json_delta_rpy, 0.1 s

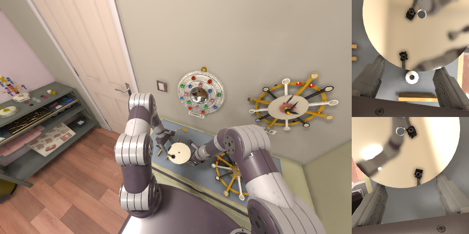R 364 94 887, 5 42 -91, 99 -12 -1, 75. L 386 253 887, -5 -41 -91, -99 12 -1, 75. Base. Camera 17 35 1610, 64 29 -71, 41 -91 0

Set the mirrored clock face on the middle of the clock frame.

{"right": {"position": {"x": 3.6, "y": -20.1, "z": 2.7}, "rotation": {"roll": 0.2, "pitch": -0.2, "yaw": 0.3}, "grip": 0.79}, "left": {"position": {"x": 3.9, "y": -19.6, "z": 3.0}, "grip": 0.79}}
